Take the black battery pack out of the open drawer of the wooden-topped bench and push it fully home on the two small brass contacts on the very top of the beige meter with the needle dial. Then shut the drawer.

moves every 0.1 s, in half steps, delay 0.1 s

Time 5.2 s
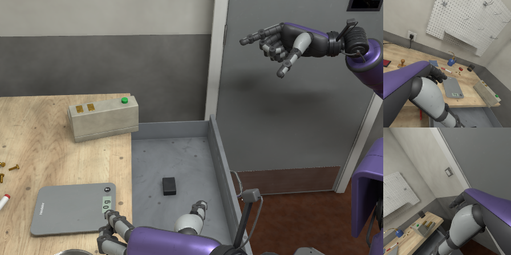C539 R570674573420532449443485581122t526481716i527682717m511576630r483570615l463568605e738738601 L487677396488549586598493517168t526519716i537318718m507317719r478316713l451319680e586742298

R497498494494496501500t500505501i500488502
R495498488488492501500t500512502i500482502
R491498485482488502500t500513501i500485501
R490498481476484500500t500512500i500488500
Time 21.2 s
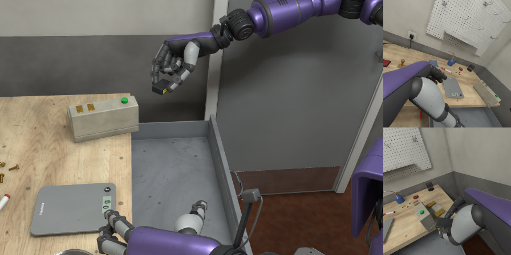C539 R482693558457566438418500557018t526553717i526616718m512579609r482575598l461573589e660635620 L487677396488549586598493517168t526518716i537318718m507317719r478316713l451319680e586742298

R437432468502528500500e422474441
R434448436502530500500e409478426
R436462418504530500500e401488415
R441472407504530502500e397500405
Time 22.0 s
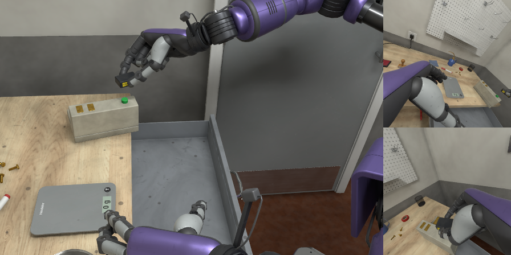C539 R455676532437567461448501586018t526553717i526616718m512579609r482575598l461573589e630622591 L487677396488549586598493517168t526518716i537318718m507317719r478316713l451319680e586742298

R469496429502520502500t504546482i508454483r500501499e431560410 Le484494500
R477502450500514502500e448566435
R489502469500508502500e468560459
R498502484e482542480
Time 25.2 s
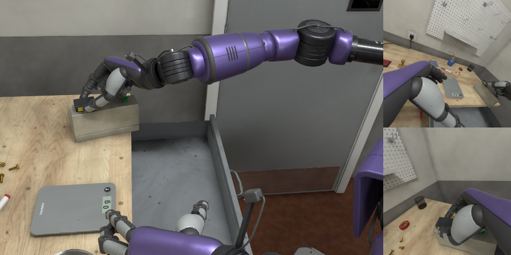C539 R424692519430567475462495592017t529554716i526617718m512579609r482575598l461573589e605644544 L488677396488549586598493517168t526519716i537318718m507317719r478316713l451319680e587742299

hold
R497540488
R497542488
hold
hold
R495544488
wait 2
R497546488e489546449
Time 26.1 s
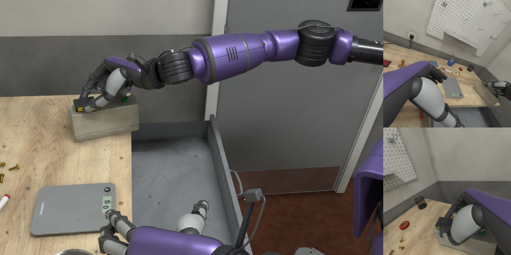C539 R424692519430567475462494592017t529554716i526617718m512579609r482575598l461573589e605645544 L488677396488549586598494517168t526519716i537318718m507317719r478316713l451319680e586742299

Re489550449
hold
hold
hold
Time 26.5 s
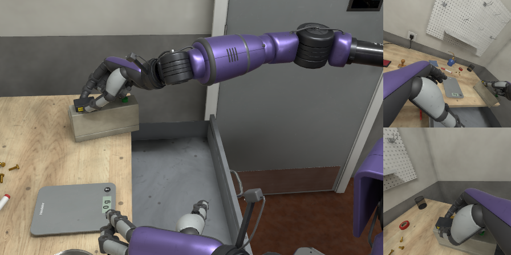C539 R424692519430567475462494592017t529554716i526617718m512579609r482575598l461573589e605647544 L488677396488549586598493517168t526519716i537318718m507317719r478316713l451319680e586742299

R495550490
R495552490
hold
hold
R495538490
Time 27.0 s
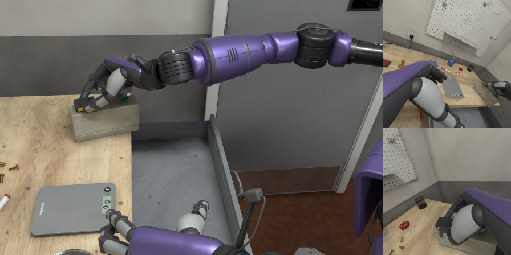C539 R424692519430567475462494592017t529555716i526617718m512579609r482575598l461573589e605647545 L488677396488549586598494517168t526519716i537318718m507317719r478316713l451319680e586742299

R497526492
R499514492
R503504492
R503500494e490504461
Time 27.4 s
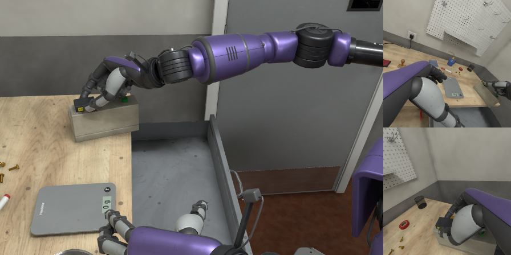C539 R424692519431568475462495592017t528554716i526617719m512579609r482575598l461573589e605647545 L488677396488549586598493517168t526519716i537318718m507317719r478316713l451319680e586742299

R501498494t504545483
hold
hold
R506496495
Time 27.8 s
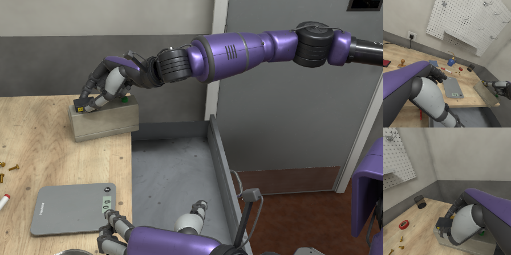C539 R424691519431568475462496593018t527554716i526617719m512579609r482575598l461573589e604645544 L487677396488549586598493517168t526519716i537318718m507317719r478316713l451319680e586742299

R506494495
hold
R504492498
hold
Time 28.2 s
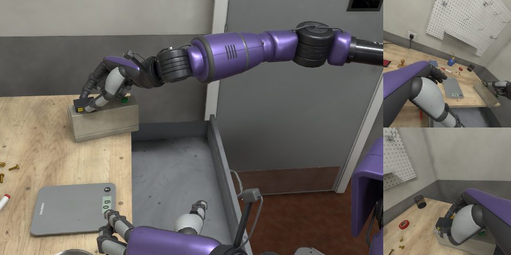C539 R424691518431568475462496593018t527554716i526616719m512579609r482575598l461573589e604645544 L487677396488549586598493517168t526519716i537318718m507317719r478316713l451319680e586742299

R506492497
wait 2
Rt504535488i506464488
Rt501512497i502488497
Rt500499500i500501500l500500501
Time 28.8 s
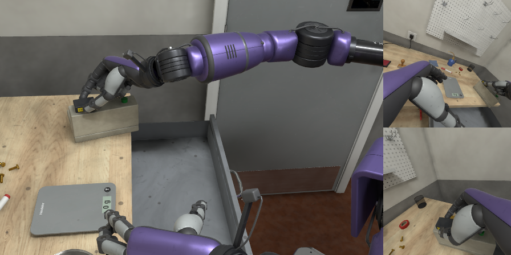C539 R424691518432568475462496593018t527553717i526617719m512579609r482575598l461573589e604645543 L487677396488549586598493517168t526519716i537318718m507317719r478316713l451319680e586742299

Rt500498500i500502500l500500501
Rt501498500i500503500l501500500
Rt501497500i500504500l501500500
Rt500487500i500509500m500498509r500496505l501497506
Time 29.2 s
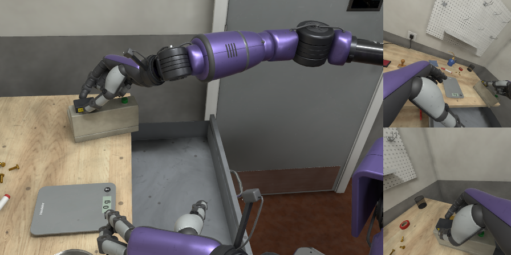C539 R424690518432568475462496593024t526549717i526620719m512579609r482576598l461573589e604644543 L487677396488549586598493517168t526519716i537318718m507317719r478316713l451319680e586742299

Rt500487500i500506500m500496513r500498505l501498505
Rt500492500i500502500m499497513r500497511l502497510
Rt500499501m499500510r500499507
R504500498m500500504r500499504l500500505
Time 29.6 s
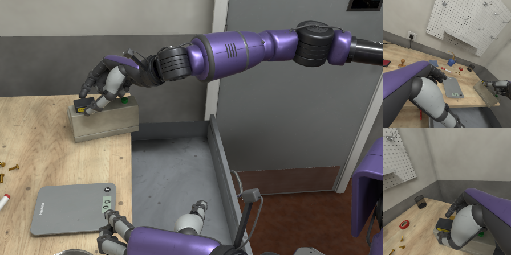C539 R424690518432568475462496593037t526537717i526626719m511575624r483572608l462569598e604644543 L487677396488549586598493517168t526519716i537318718m507317719r478316713l451319680e586742299

Rm500501504r500500504l501500503
Rm500501503l501500503
Rr500500504
Rm500501502r500499503l501500502
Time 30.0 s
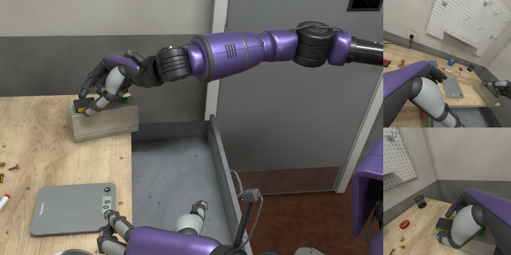C539 R424691518432569475462496593037t526538718i526626719m511576629r483571613l463569603e604645543 L487677396488549586598493517168t526519716i537318718m507317719r478316713l451319680e586742299

hold
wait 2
R508496497
hold
hold
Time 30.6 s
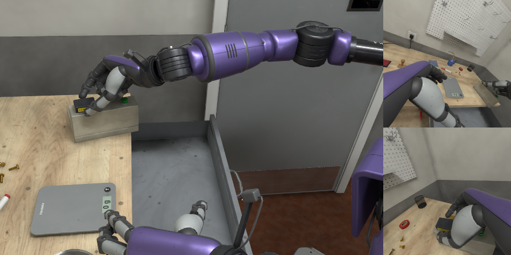C539 R424690518432568475462496593037t526538718i526626719m511576630r483570615l463569605e605645544 L487677396488549586598493517168t526519716i537318718m507317719r478316713l451319680e586742299

hold
R506478497
R512458501
R533442509
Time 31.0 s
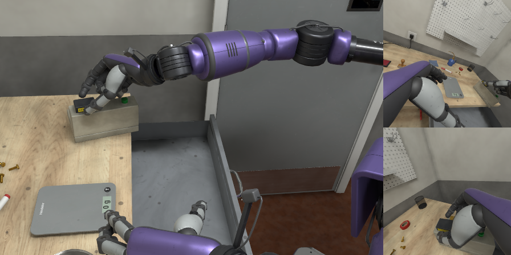C539 R425686518431568475463496593037t526538718i526626719m511576630r483570615l463569605e605643545 L487677396488549586598493517168t526518716i537318718m507317719r478316713l451319680e586742299

R556444515e515480555
R574464521e528484582
R587486524500496498500e535492593
R593500525
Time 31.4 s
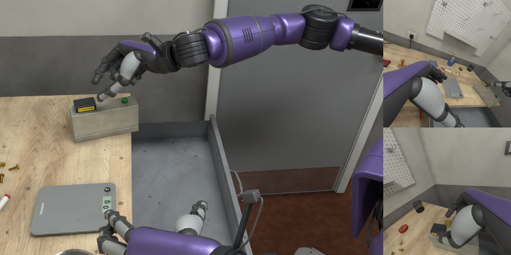C539 R438678522430567477464495593037t526538718i526626719m511576630r483570615l463569605e610637559 L487677396489549587598493517168t526519716i537318718m507317719r478316713l451319680e586743299

R599504529501496494500
R601514529e546512584
R599512527e550506580
R601516527499496492500e551510575
